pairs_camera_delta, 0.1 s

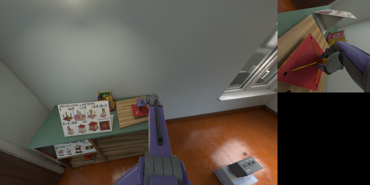R 14 147 982, -6 38 92, -99 9 -10, 17, tips 15 31 122, 24 62 123, 6 64 124, -8 29 71, -17 30 62. Base. Camera 860, 0 -76 -65

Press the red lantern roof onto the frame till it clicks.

position x=+0 y=+0 z=+0 rotation rx=+0.0 ry=-0.1 rz=+0.1 grip=-15 thumb thumb_x=+1 thumb_y=+12 thumb_z=-4 index index_x=-1 index_y=-4 index_z=-1 middle middle_x=-1 middle_y=-7 middle_z=-2 ring ring_x=+0 ring_y=-1 ring_z=-4 little little_x=+1 little_y=+0 little_z=-3
